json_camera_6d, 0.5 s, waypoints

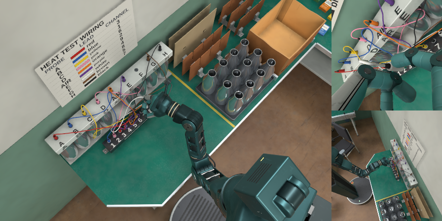R -91 -41 1297, -67 -17 73, 51 61 61, 23, tips 0 28 104, 14 8 138, -13 7 135. Base. Camera 1505, 1 -39 -92
{"arm": {"position": [-0.091, -0.041, 1.297], "rotation": [0.542, -0.778, 0.318, 0.514, 0.606, 0.608], "gripper": 0.023, "thumb": [0.000, 0.028, 0.104], "index": [0.014, 0.008, 0.138], "middle": [-0.013, 0.007, 0.135]}, "base": [0.000, 0.000, 0.000]}

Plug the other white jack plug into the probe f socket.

{"arm": {"position": [-0.087, -0.066, 1.293], "rotation": [0.560, -0.763, 0.324, 0.448, 0.607, 0.656], "gripper": 0.008, "thumb": [0.000, 0.029, 0.104], "index": [0.002, 0.001, 0.129], "middle": [-0.005, 0.003, 0.129]}, "base": [0.000, 0.000, 0.000]}
